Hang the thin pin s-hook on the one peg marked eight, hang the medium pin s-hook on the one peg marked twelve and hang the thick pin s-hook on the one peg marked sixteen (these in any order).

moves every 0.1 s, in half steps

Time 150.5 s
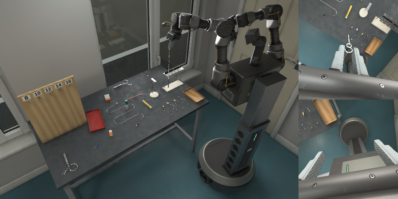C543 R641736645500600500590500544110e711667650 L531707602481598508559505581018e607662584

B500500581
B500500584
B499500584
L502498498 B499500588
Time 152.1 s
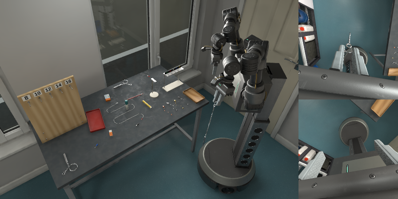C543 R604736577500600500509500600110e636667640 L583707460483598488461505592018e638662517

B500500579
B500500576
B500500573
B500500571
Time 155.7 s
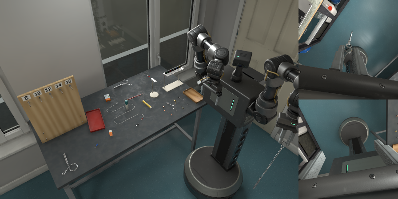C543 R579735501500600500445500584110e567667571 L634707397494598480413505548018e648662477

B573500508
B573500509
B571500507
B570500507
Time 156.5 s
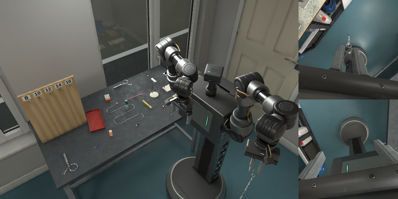C543 R534736466500600500442500581110e519667535 L593707364495598480411505545018e603662445

B545500505
B538500504
B530500503
B521500502
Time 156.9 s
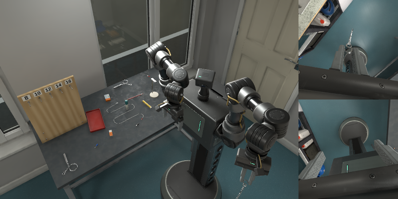C543 R522736457500600500441500581110e506667525 L583707356495598480410505544018e591662435

B512500502
B505500500
B503500495
B506499487
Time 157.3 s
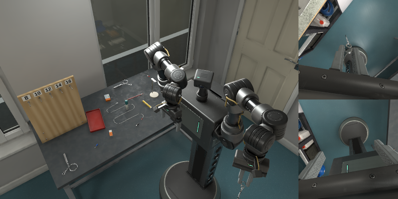C543 R521735456500600500442500581110e503667523 L580707355495598480411505545018e588662433

B510499479
B514499471
L486502497 B518499464
B522499457
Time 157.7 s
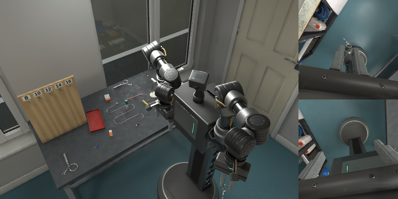C543 R510736458500600500449500586110e500667526 L560707351493598480415505553018e577662430

B525498451
R500498504 B528498444
L496498502 B530498441
B534498435
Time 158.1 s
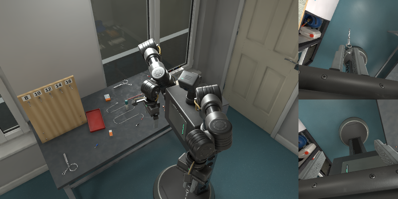C543 R493735465500600500465500594110e494667533 L524707351490598482425505566018e555662425

B537497428
L496500502 B538497424
B539497422
B541497419
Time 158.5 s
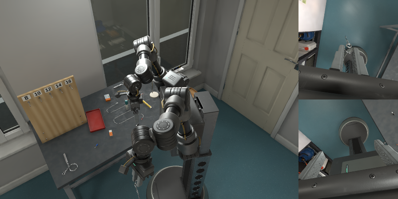C543 R470735477500600500487500599110e487667543 L475707359486598485442505581018e523662425

B542496416
B543496415
B543496416
B543496416
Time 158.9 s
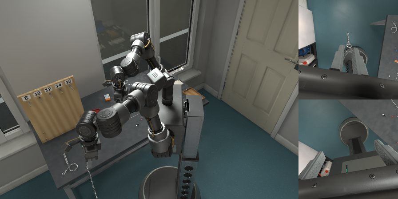C543 R450735497500600500512500599110e483667556 L425707382483598488464505593018e489662433

L502498502 B543496414
B541496418
B540496420
R504500502 B539496424
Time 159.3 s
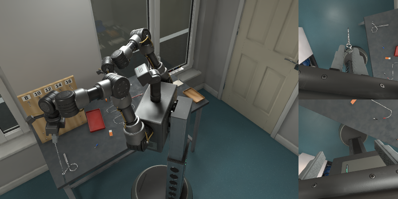C543 R436735521500600500536500593110e482667570 L383707415481598493488505599018e457662449

B538497427
B534497433
B532497437
L506498498 B530497442
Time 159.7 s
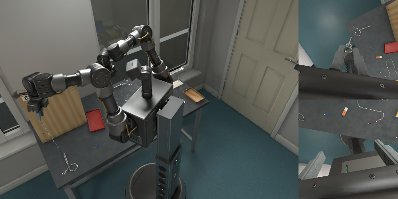C543 R429736542500600500554500584110e485667582 L356707450480598497509505600018e434662469

B527498450
B523498457
L502498496 B519498464
B516499470
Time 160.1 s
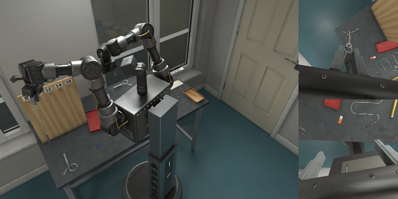C543 R427736557500600500565500576110e487667589 L342707475479598500522505598018e422662485

R502498496 B513499478
B509499483
R500500496 L502500496 B505499490
hold
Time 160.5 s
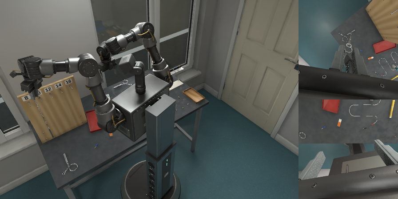C543 R426736562500600500567500574110e488667592 L338707483479598500525505597018e417662491

hold
hold
hold
hold
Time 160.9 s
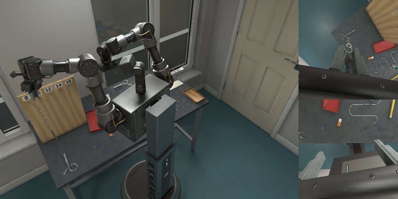C543 R426735561500600500568500574110e488667592 L339707482479598501525505597018e417662491

R500500504
hold
hold
hold
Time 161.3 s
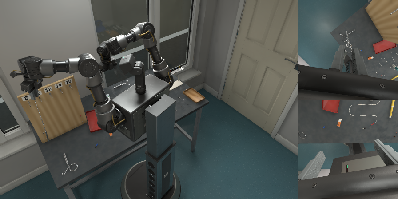C543 R426735561500600500568500574110e488667592 L338707483479598501526505597018e417662491

B500500500
hold
hold
hold
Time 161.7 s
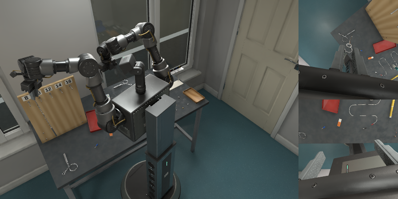C543 R426735562500600500568500574110e488667592 L338707483479598501526505597018e417662491

hold
hold
hold
hold
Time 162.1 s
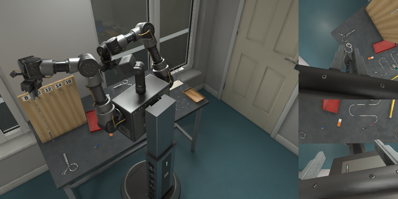C543 R426735561500600500568500574110e488667592 L338707483479598501526505597018e417662491

hold
hold
L498504502
L496508504498500498500
